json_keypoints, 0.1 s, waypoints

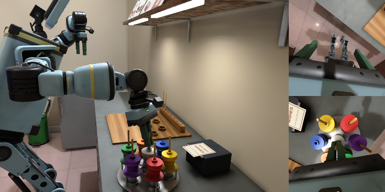R 262 -725 126, 11 -25 -96, -93 -38 -1, 5. L 346 117 364, 0 0 -100, 0 -100 0, 110. Base. Camera -129 -1251 456, 56 79 -26, 82 -57 1
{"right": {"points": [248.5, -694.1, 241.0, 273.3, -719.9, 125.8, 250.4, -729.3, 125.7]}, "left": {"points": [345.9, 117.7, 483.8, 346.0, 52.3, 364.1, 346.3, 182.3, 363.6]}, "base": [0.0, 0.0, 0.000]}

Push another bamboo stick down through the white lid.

{"right": {"points": [248.9, -697.4, 227.2, 270.8, -721.9, 111.3, 252.3, -729.5, 111.2]}, "left": {"points": [347.6, 114.5, 483.8, 347.6, 49.4, 363.8, 347.7, 179.4, 363.8]}, "base": [-0.1, 0.0, 0.000]}
